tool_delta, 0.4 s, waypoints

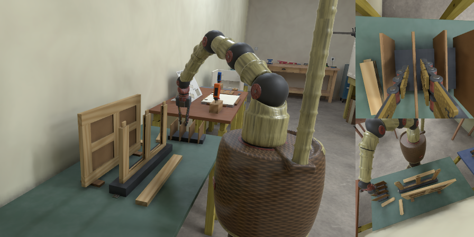R 62 515 1715, 6 98 20, 97 -1 -25, 24. Base. Camera 627, 1 28 96, 100 -4 0

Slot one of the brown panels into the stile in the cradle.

R499501503500500500476 B500500500
